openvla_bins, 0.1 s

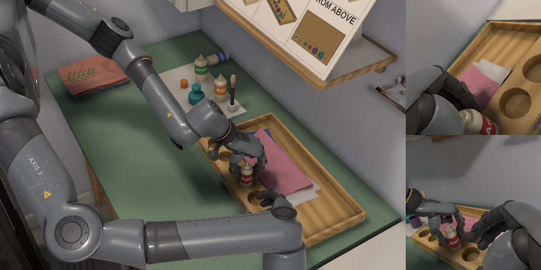R 110 162 1008, -49 6 87, 71 -55 44, 50, tips 16 14 124, 27 80 124, 6 80 125, -16 80 121. L 115 97 1215, 1 72 69, -99 10 -9, 24, tips 17 -25 124, 25 -66 125, 6 -65 124, -13 -42 57. Camera 991, -1 -72 -69

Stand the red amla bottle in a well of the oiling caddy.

128 128 128 128 128 128 133 128 128 128 128 128 128 128 128 128 128 128 128 128 129 129 128 128 128 25 128 128 128 128 128 128 128 128 128 128 128 128
